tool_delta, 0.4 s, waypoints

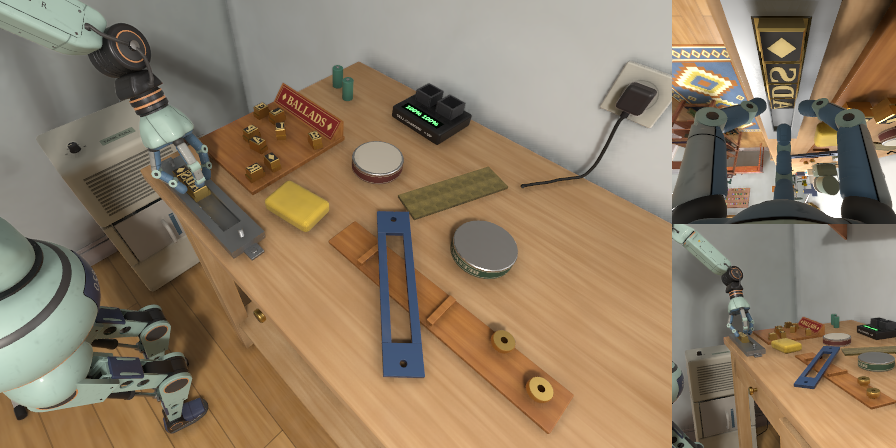R -280 536 544, 32 90 -30, 93 -24 27, 33, tips 0 -31 147, 23 14 146, -14 8 143. Base. Camera 1577, 0 78 63, 100 0 0

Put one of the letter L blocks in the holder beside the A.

R587609448501499499506t500503500i501500500m490506504
